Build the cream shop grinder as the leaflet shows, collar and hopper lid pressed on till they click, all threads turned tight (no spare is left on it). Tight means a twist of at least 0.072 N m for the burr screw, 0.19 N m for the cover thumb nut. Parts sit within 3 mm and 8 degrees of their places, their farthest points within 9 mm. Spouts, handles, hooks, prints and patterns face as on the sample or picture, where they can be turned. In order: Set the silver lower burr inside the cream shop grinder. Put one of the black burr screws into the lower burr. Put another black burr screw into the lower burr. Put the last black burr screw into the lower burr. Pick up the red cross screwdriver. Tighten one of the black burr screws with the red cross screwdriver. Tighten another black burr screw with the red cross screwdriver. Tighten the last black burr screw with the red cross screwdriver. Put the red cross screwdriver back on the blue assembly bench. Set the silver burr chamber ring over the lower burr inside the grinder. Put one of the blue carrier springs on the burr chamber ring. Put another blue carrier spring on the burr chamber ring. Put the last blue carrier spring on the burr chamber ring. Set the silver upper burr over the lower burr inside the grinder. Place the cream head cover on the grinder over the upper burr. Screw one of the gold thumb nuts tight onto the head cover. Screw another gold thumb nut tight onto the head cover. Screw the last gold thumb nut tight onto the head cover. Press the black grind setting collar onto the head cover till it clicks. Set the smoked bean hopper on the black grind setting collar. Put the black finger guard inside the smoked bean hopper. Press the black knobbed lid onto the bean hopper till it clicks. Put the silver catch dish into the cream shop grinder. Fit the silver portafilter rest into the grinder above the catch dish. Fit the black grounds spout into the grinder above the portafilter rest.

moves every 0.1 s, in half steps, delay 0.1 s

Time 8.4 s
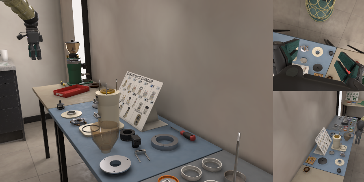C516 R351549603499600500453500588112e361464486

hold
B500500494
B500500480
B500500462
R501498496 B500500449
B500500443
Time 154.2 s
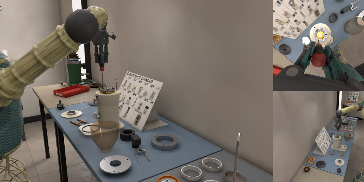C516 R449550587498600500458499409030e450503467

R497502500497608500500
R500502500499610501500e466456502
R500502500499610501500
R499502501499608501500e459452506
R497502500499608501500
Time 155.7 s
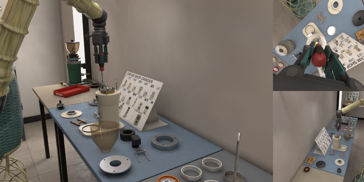C516 R448550587500600501552500585030e407462478

R500502500497608500500e417458562
R499502501496608499500e417464568
R499502501496604499500
R497502500497598500500e420478570
R499502499499576499500
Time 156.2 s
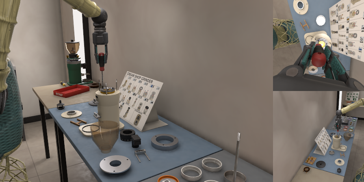C516 R449550587499600500600501508030e385452494

R497502500497548500500
R499502501497524500500
R499502501497508500500e496498510
hold
hold
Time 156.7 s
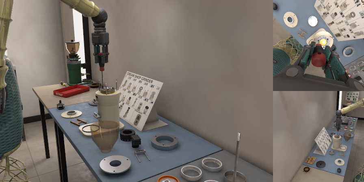C516 R449550587500600499590500457030e375449503

R500498500
R500494500497496500500
R500488500499488499500
R499486499500474500500
R499488499500444500500e542508457
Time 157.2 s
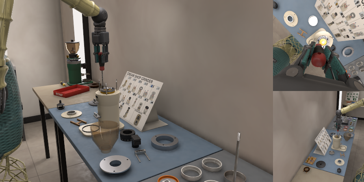C516 R449549587500600499592500461030e376449502

R500494500500418500500e566516439
R501498501500400500500
R499498501500394503500e586532435
R497496500500390503500e590538433
R500498500500392500500e585542442
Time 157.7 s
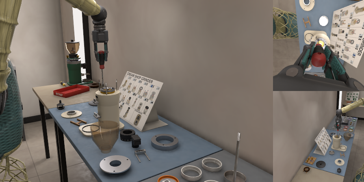C516 R448547587500600499593500538030e393454487

R500500500500392500500
R499498501500390500500e580550457
R499498501501390501500
R500498500500390503500e575554465
R500498500499392501500
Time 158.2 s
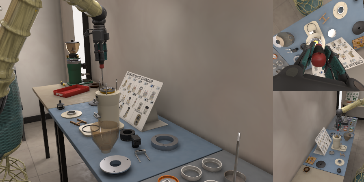C516 R448546587501600500522500597030e415467473

R499500501500390500500e566554478
R499498501500390500500
R501498499500390500500e556554486
R500498500500390500500
R499500501500390500500e551552495
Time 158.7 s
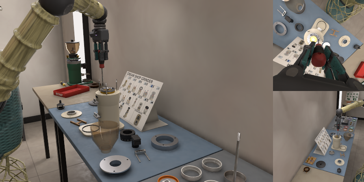C516 R449546587499600501426499567030e432482467

R499498501500390500500
R500498500499390501500e543548501
R499498501499390501500
R499498501500390500500e538546505
R499498501501392501500
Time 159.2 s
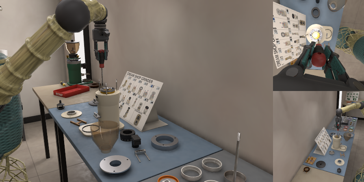C516 R449546587498600500409498459030e444495467

R500498500501394501500e531542507
R500498500500394500500
R499498501500396500500e527540511
R497498503500396500500
R499500501500396500500e525538512
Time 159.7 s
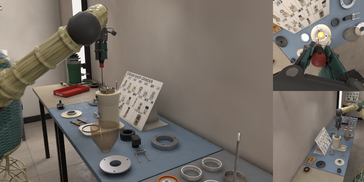C516 R449545587498600499488499401030e453507469

R500498500500396500500
R500498500500394500500e522536512
R499498501500396500500
R499498501500398500500e519536515
R499498501500414500500
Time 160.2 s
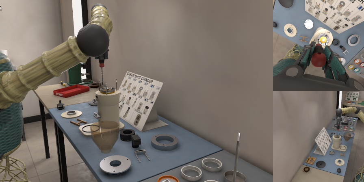C516 R449545587499600499578500437030e459516471

R500500500500440500500
R499498501500468500500
R497498500500488500500
Re504506504
hold
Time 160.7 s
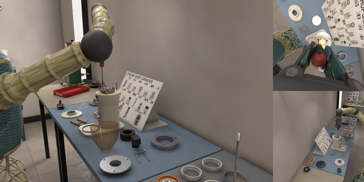C516 R449544587500600499598500482030e461521473

hold
R499500501
R499504501499500499500
R500512500
R500520500
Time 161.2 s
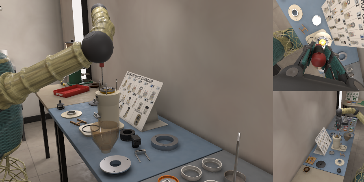C516 R449545587500600498598500482030e462522473

R500522500
R500520500500506500500
R499514501500512500500
R499510501500524500500
R499510501499538501500e497496497
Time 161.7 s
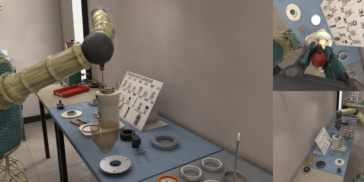C516 R449549587500600498597499477030e462523473

R501512501500558503500e494492495
R501512501500576503500e491484492
R500512500501592501500e487476491
R499512501500604500500e484472488
R499512501500606500500e481470488
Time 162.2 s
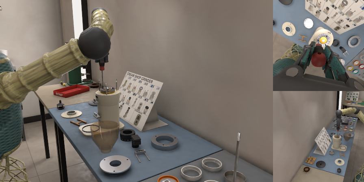C516 R449549587499600498567499425030e460517471

R501512501500606503500e481468488
R501512501501606501500e480468487
R500512500500608500500e478466488
R499512501500612500500e474464490
R501512501500610500500e473462491
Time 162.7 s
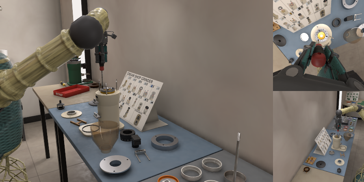C516 R449549587498600499472499404030e454507468

R501512501500610500500e471460496
R501512501499612501500e469458496
R500512500497610500500e466456499
R499512501497610500500e465454500
R500512500497610500500e462454503
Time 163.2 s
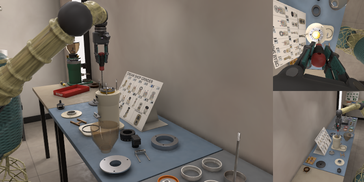C516 R449549587498600502403499477030e445496466

R500512500499610501500e459452506
R500512500499610501500e457450509
R499512501497610500500e454448515
R499512501496610502500e450450519
R499512501497610503500e444448522
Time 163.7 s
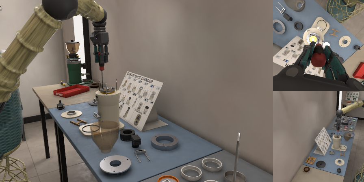C516 R449549587500600502424498565030e433482467

R500512500499610501500e442448525
R501512501499610501500e439446531
R501512501497610500500e434446537
R501512501497610500500e430448542
R500512500497610500500e424450548
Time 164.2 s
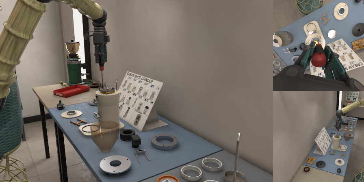C516 R448549587500600501529499596030e416468473

R500512500496610499500e422452553
R500512500496610499500e421454560
R500512500497610500500e418458566
R501512499497606500500e418466569
R501512499496600502500e423474570
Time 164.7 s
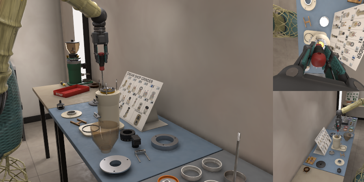C516 R448549587500600500597500523030e395455486

R500512500497578500500e442482558
R500506503499552499500e461488540
R500506500499526499500
hold
R501506499499502499500
